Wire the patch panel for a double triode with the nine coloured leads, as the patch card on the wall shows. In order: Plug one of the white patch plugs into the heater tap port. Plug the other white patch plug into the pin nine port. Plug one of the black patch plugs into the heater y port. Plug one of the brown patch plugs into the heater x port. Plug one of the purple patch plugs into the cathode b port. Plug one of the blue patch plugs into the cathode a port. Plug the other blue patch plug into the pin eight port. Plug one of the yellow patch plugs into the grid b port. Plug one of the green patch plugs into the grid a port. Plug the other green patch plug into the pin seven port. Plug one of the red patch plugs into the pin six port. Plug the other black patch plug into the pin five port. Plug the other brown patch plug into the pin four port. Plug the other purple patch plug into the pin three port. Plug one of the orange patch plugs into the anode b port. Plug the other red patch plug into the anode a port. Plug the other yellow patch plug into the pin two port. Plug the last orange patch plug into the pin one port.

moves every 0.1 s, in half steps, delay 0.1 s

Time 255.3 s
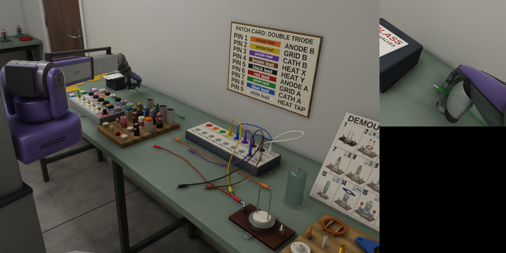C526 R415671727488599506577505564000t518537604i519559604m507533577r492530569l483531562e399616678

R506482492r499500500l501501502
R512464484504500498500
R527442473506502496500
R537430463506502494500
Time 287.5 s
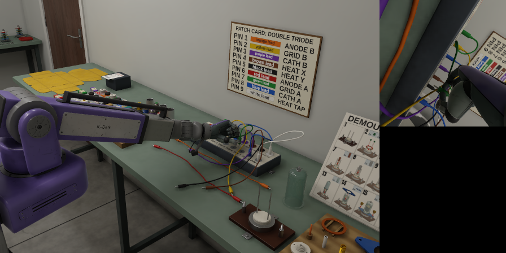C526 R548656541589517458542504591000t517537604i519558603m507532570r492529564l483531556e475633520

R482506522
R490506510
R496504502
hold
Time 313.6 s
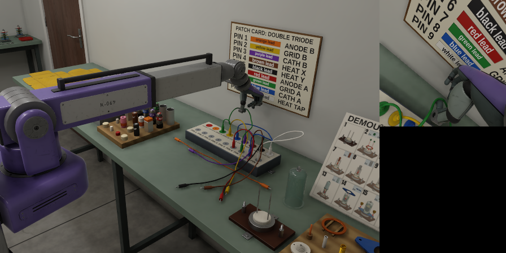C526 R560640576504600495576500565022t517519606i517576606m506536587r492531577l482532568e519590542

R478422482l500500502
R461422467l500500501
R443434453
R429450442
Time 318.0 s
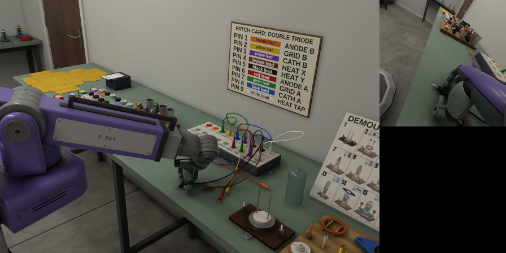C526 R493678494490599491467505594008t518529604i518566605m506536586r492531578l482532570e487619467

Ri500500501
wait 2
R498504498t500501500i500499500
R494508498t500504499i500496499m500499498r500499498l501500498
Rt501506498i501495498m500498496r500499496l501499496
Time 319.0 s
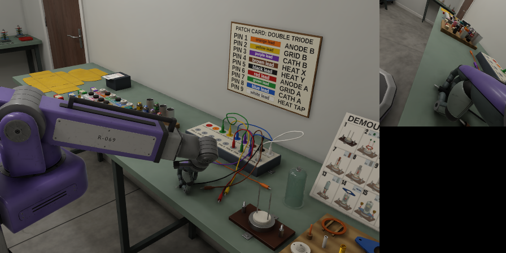C526 R492679493490599491467505594000t518535602i519560602m506534582r492530574l483531565e487620467

Rt500503500i500497500m500499496r500499496l501499496
Rt500504499i500496499m500499496r500499496l500499496
Rt501505499i501496499m500499496r500499496
R500500500i501495499m500499496r500499496
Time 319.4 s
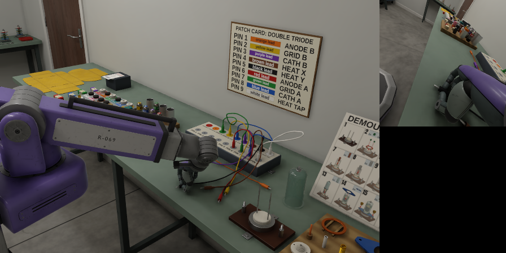C526 R492679493490599491467505594000t518537602i519559603m507533577r492529570l484530560e487620467

R500498500m500499496r500499496l500501499
R500494498t500505498m500500496r500500496l501501499
R500492498
R500484500m500501498l500501499
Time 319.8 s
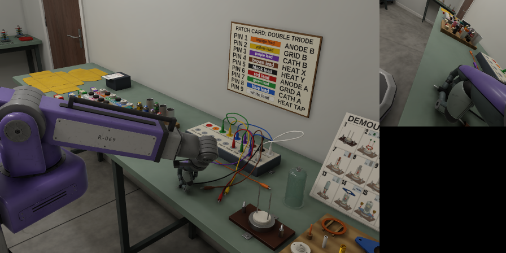C526 R492678493490599491467505594000t518537603i519559604m507532572r492528566l483530558e487620466

R500478500
R498472500i501495497m500500499r499500497
R498472498
R500476500
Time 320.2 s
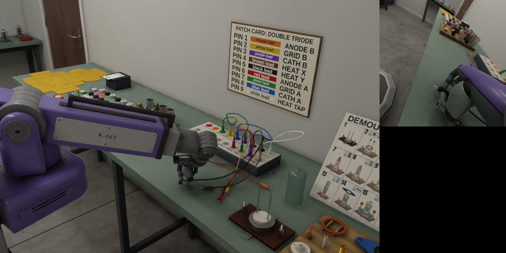C526 R492674493490599491467505594000t518537603i519559604m507532570r492528564l483531557e487616466

R500482500
hold
hold
hold
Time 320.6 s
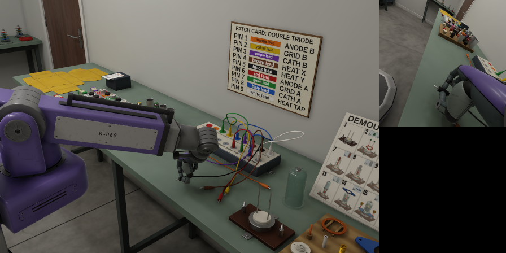C526 R492671493490599491467505594000t518537603i520559604m507532570r492528564l483531556e486613466

hold
R504482502502500496500
R508464506502500492500
R514446514504498488500
R522438522504496486500
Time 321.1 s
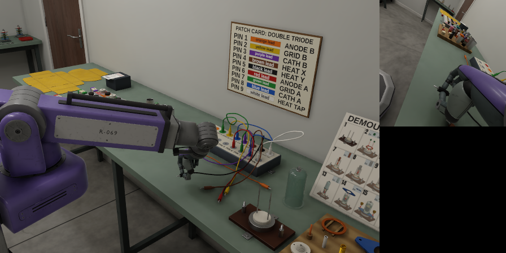C526 R493667494493599492468506594000t518537603i520559604m507532570r492528564l483531556e486611466

R527430529504494486500
R527430531504494486500
R527430533504494486500
R529434535504494486500
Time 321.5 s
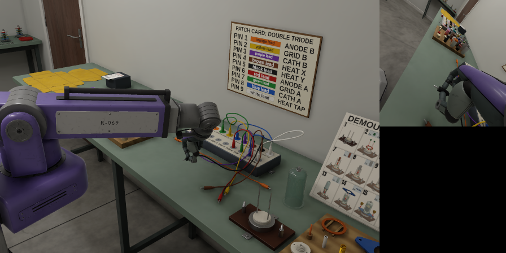C526 R499653500504600495465506593000t518537603i520559604m507532570r492528564l483531556e487599470

R533438541506496482500
R537446545506500478500
R539454549507504472500
R541458551507508468500
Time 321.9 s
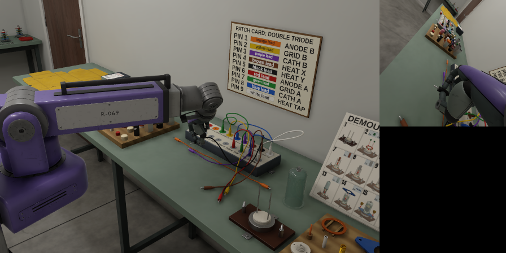C526 R506641509517599498464508593000t518537603i520559604m507532570r492528564l483531556e488589475

R543462553509512464500
R543466555511514462500
R541470559511516460500
R537474561509516460500
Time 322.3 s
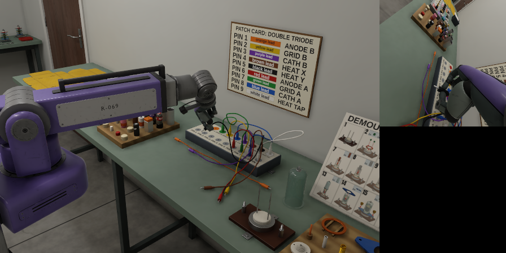C526 R516633520540592501474510596000t518537603i520559604m507532570r492528564l483531556e485584482

R533478567509518458500t502505497
R530484571511520456500
R520492574511522454500
R512500574509524454500
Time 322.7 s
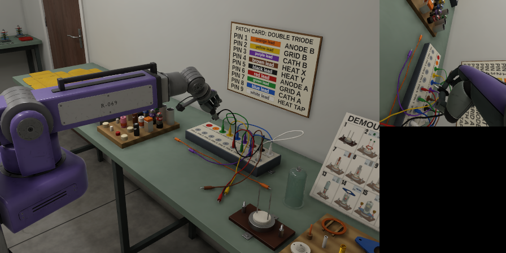C526 R524629534564577500490509599000t519537603i520559604m507532570r492528564l483531556e477585492

R501512566507524456500
R493524554505522460500
R487532542503518464500
R481536528501516470500
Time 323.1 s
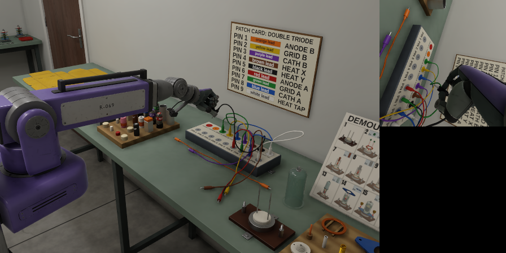C526 R525631546582556490508506599000t519537603i520559604m507532570r492528564l483531556e466594505

R480538514499516474500
R480538504499516476500
R482540500499518474500
R484550492497524466500
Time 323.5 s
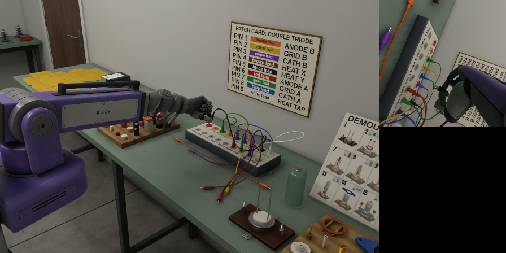C526 R521638549589540480520504598000t519537603i520559604m507532570r492528564l483531556e457606512

R496556490497528462500
R526548497499524468500
R558536507498518480500
R572528516498512492500
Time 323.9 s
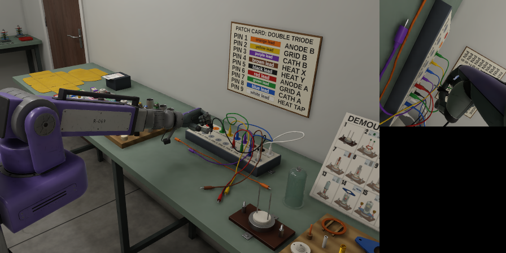C526 R523648548591520464537499593000t519537603i520559604m507532570r492528564l483531556e453624519

R569524524
R555516523500504500500
R540510517
R520504508
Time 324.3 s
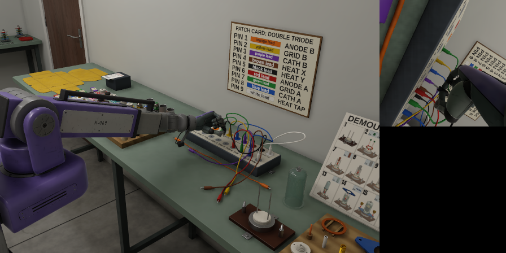C526 R536652552590517459541499591000t519537603i520559604m507532570r492528564l483531556e464631528

hold
hold
R500516496
R502532496
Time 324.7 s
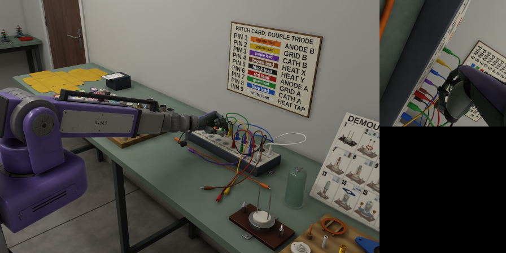C526 R537653553590517459541499591000t519537603i520559604m507532570r492528564l483531556e467631529

R502532496
R500522498
R498512498
R498508498t500504498
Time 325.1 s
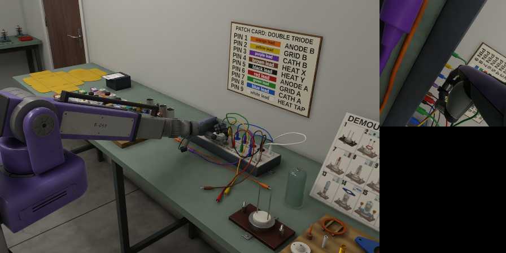C526 R538659553590517459541499591000t519537603i520559604m507532570r492528564l483531556e467636529

R500504498
R500504498
hold
hold
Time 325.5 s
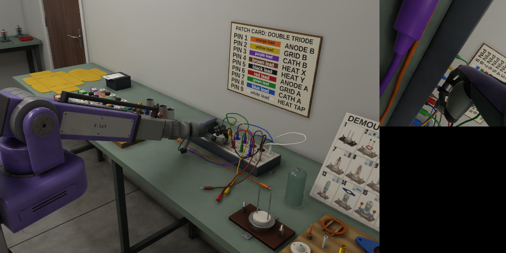C526 R537660552590517459541499591000t519537603i520559604m507532570r492528564l483531556e467638529

hold
R500500500t501512493i502489492m500500503r500501500l501500503
R498500500t502521486i504481484r500501501
Rt504527479i506476478m500500502r500501500
R498500500t504527478m500500499r500500498l501500501
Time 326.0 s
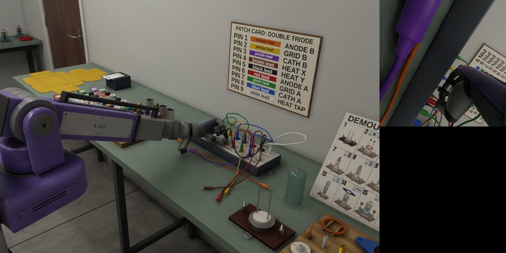C526 R537661553590517459541499591000t518538603i519557602m507532572r492529565l483531558e467638530

R498504500502500502500t504529476l501500500
R498506498504500504500m500500498l501500499
R500508498504500506500
R500508498504500508500i506477479
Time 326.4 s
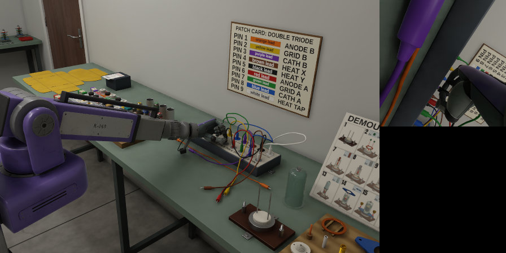C526 R537661553590519460541498591000t518538604i519557602m507532571r492529565l483531557e467638530

R500510498504500508500
R500510498504500508500
R500510498
R500512498
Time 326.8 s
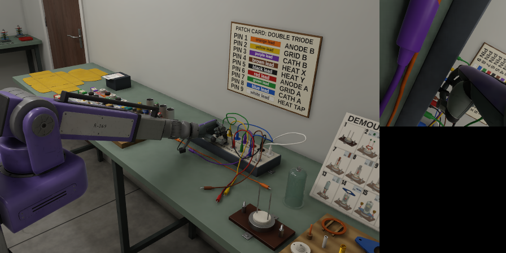C526 R537663553588524460541498591000t517539604i519557603m507532570r492529564l483531557e467637529

R502514498500500502500
R502516498
Rt508527474
hold
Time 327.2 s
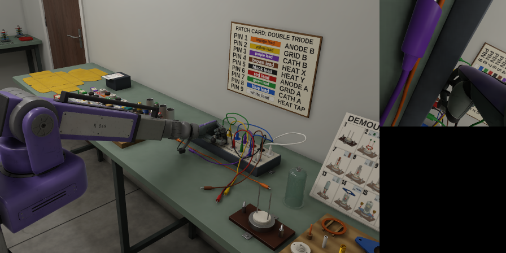C526 R537665553588526460541498591000t515539604i519557603m507532570r492529564l483531557e468638529

hold
hold
R502502498t504516489i503486491
R502500498t500500501i500501500r500500499l499500500
R502498498t500499500r500500501l499500500
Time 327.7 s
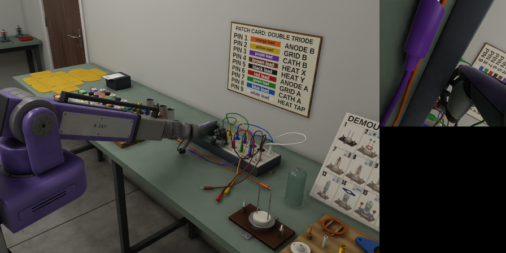C526 R537665553588526460541498591000t516539604i519557603m507532570r492529564l483531557e468638529

Rr500500501l501500500
Rt500500499i500501500r500500501l501500500
Rt500499499r500500499
Rt500495500i499505501m500500502r500500501l500500502
Rt500491501i498508502m500502506r500500503l500500506
Rt501491501i498509502m500501506r499502509l500499507
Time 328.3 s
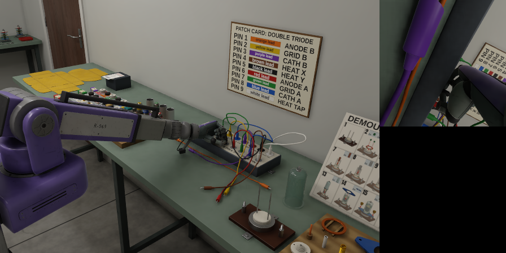C526 R537664553588526460541498591000t516535604i519560603m507532571r492529565l483531557e468638529

Rt502496499i499504501m500502511l499501507
Rt502500499m500502506r499501506l500500504
R498496498i500499500m500503505r500501504
R490484502i500499500m500501503r500501504l500501506
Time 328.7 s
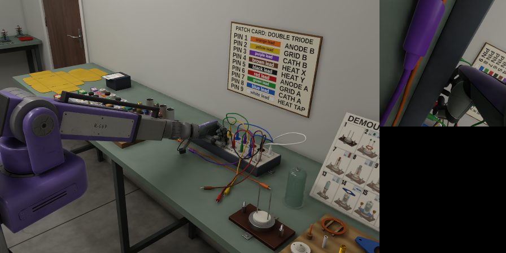C526 R537665553588526460541499591008t517528604i518568605m507534581r492530574l482531564e468638529

R480468504m499501503
R468450489504496508500
R463442467506490518500m500501503l500501502
R473456439507488532500
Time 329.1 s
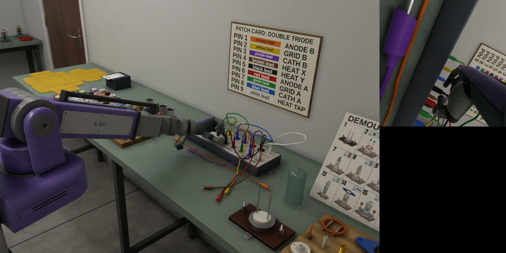C526 R533659553588528461541499591007t518529604i518567605m506536584r492531578l482532570e465632528

R490480420507490542500
R502494416507492548500
R508498424507492546500
R511502436507492544500
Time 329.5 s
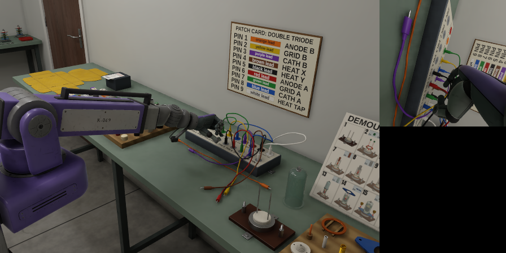C526 R530655539580552469534505594008t518529604i518567605m507536586r492532578l482532570e466617511

R513504436507494546500
R508504420509494556500
R498504400510494568500
R492504392510492576500
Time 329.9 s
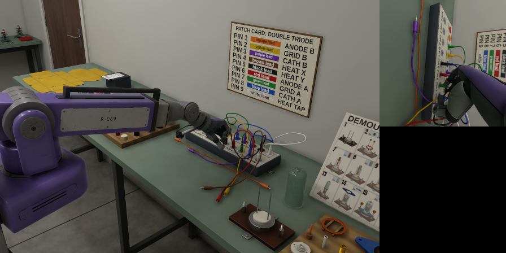C526 R532656525559577475527510596008t518529604i518567605m507536586r492532578l482532570e477607496

R493506388510494578500
R498510390508498576500
R504514390504500572500
R506512406503502556500
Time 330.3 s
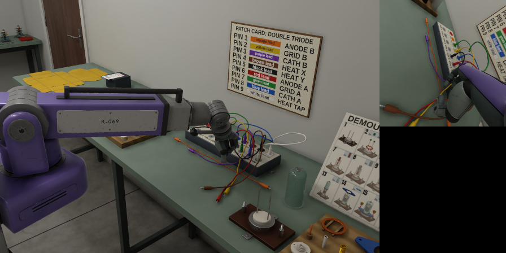C526 R529658503514598483517514598008t518529604i518567605m507536586r492532578l482532570e497601476

R504510426501504538500
R499508458
R498504484498502508500
hold
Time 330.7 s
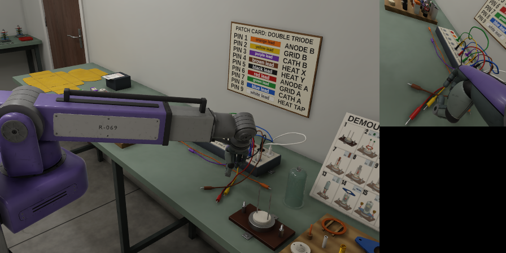C526 R529660488487598485514516598008t518529604i518567605m507536586r492532578l482532570e511603463

hold
hold
hold
R480510502502494500500
R458524505506488498500
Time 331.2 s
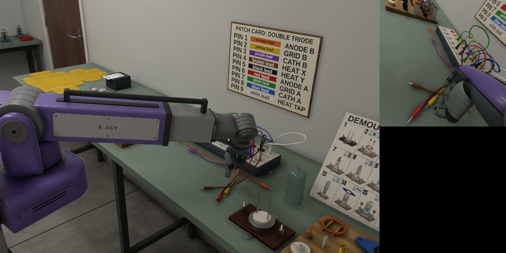C526 R529661488485598485514517598008t518529604i518567605m507536586r492532578l482532570e512604463

R434542509514480496500
R426554510518476496500
R444558507516480500500
R472556503
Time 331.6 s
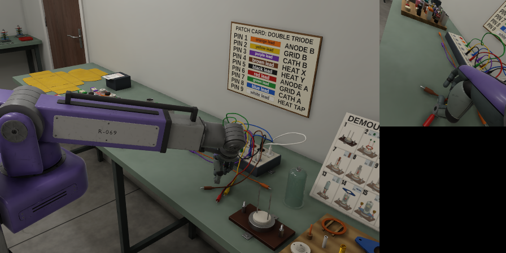C526 R518668490489599491502509600008t518529604i518567605m507536586r492532578l482532570e503611462

R494546500504496502500
R500530500
R500514498
R498504500
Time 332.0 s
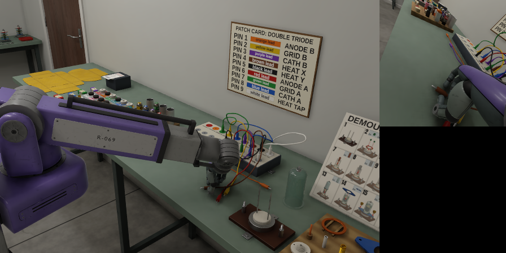C526 R514678490488599494497505600008t518529604i518567605m507536586r492532578l482532570e501620461

hold
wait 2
R498504498t500501500i500499500
R496508498t500503499i500497499m500499498r500499497l501500499
Rt500506498i501495499m500498496r500499496l501499496
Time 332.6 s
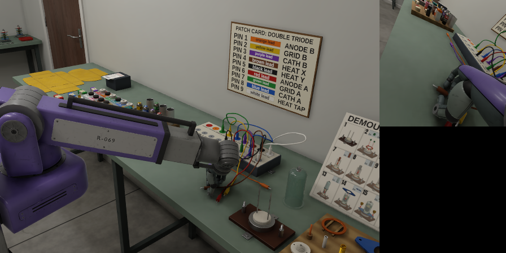C526 R514679490488599495497505600007t518529604i518566604m507536586r492532578l482532570e501620461

Rm500498496r500499496l502499496
R498504500t500504499i500497500m500498496r500499496l502499496
Rt500503499i500497500m500498496r500499496l502499496
Rt500503499m500499496r500499496l501499496
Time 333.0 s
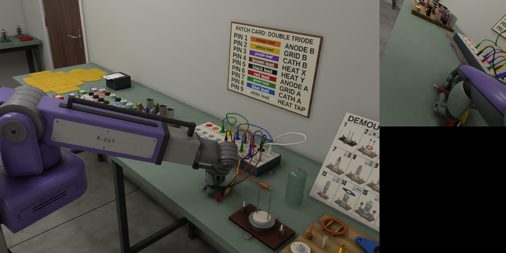C526 R514679490488599495497505600000t518535602i519561602m507534582r492530575l483531566e501621461

Rt500504499i500497500m500499496r500499496l501499496
Ri500497500m500499496r500499496l500500497
Rt501504499i501496499m500499496r500499496l500500497
R500500498t501505499m500499496r500499496
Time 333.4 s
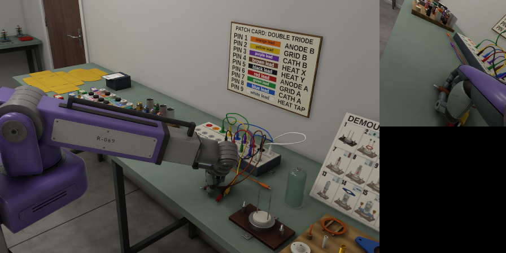C526 R514679490488599495497505600000t517537602i519559602m507533577r492529571l484530561e501621461

R500498498m500499496r500499496l500500498
R500494498i500495499m500500497r500500496l500501498
R498490500m500500497
R498484500
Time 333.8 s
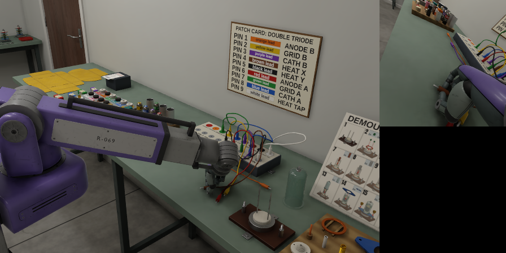C526 R514679490488599494497505600000t518537603i519559603m507532572r492528567l483530558e501621461

R500478500t500506497i501495497m500501498r500500497
R500472500
R500470500
R500476500
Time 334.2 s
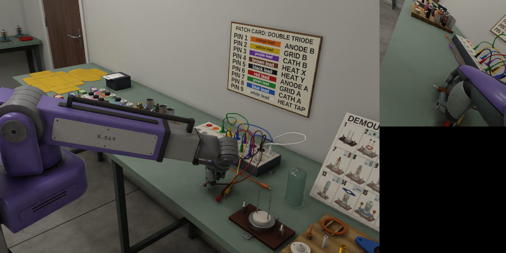C526 R514675490488599494497505600000t517537603i519559604m507532570r492528564l483531556e501617461

R500482498
hold
R498496500
hold
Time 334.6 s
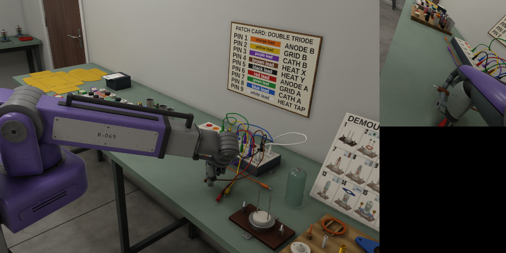C526 R514671490488599494497505600000t517537603i519559603m507533570r492528564l483531556e500614461

hold
hold
R500482500500500498500
R502462504502500494500
R506440510502498488500
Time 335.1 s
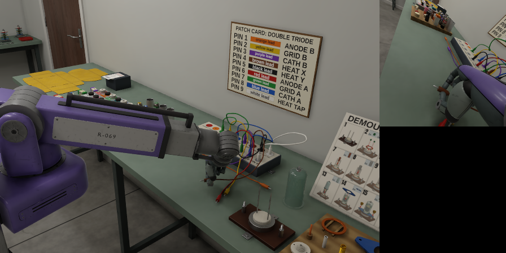C526 R514670490488599494497505600000t517537603i519559603m507533570r492528564l483531556e500613461

R510428514502496486500
R514422518502496484500
R518424522502498482500
R523426529502502478500
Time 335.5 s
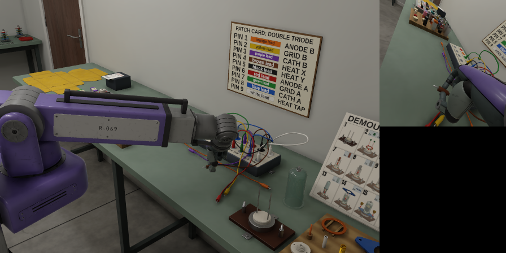C526 R516657493498600496495504600000t517537603i519559603m507533570r492528564l483531556e498602463

R529432535503504472500
R535442543503506466500
R537450549501508462500
R539456555501508460500
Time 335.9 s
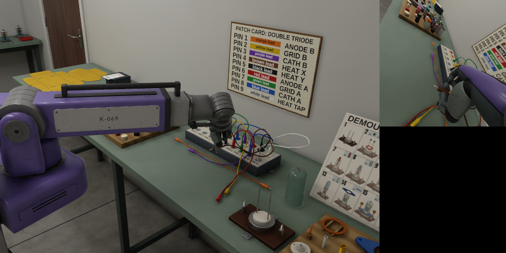C526 R522643500516599497498503600000t517537603i519559603m507533570r492528564l483531556e494591467

R537462559503510460500
R535468565503510460500
R528472571501510460500t502505497
R522478575501510460500
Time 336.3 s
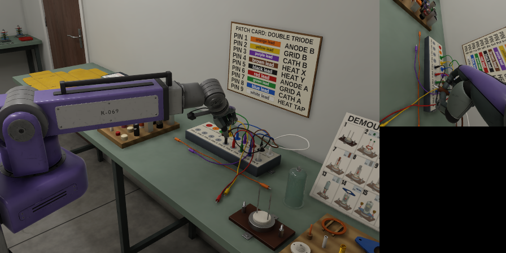C526 R531635512541591496505502600000t517537603i519559603m507533570r492528564l483531556e489587477

R514482576501510462500
R504488580499510462500
R496494584499510462500
R484504582499510462500
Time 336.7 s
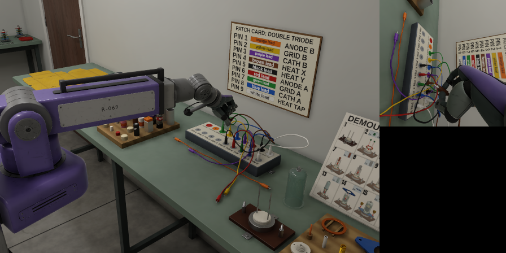C526 R535631528563577491513500599000t518537603i519559603m507533570r492528564l483531556e481589491

R474514579497510462500
R462522573495510464500
R455528565495510466500
R447534551493512466500
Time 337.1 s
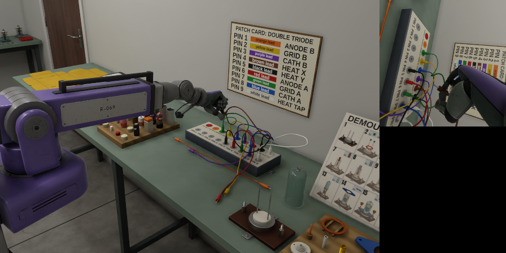C526 R531632543579559484520499598000t518537603i519559603m507533570r492528564l483531556e469597507

R441536541493512466500
R439540529491516464500
R440546521491518460500
R468548517491518462500
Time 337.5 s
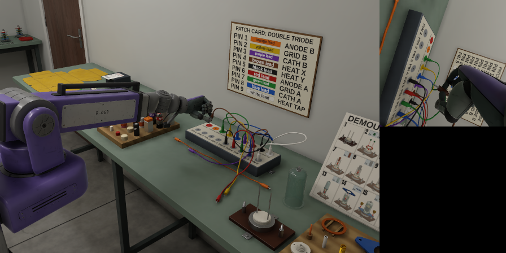C526 R520639552589538474529498596000t518537603i519559603m507533570r492528564l483531556e454611518

R512548518493516472500
R551544523494514486500
R567536530t500505498
R563526529500504500500
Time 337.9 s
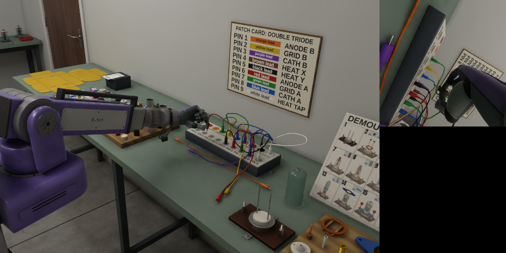C526 R520648556591518462539496592000t518537603i519559603m507533570r492528564l483531556e452627529

R549516523500504500500
R532508515
hold
hold
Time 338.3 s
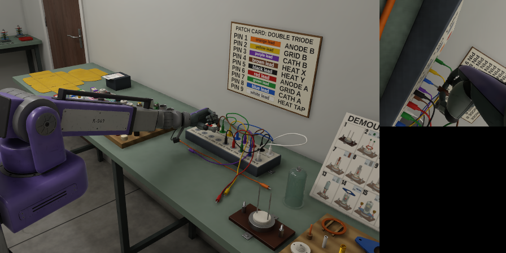C526 R530652561590517459542497591000t518537603i519559603m507533570r492528564l483531556e461632536

hold
hold
R500518496
R502536494
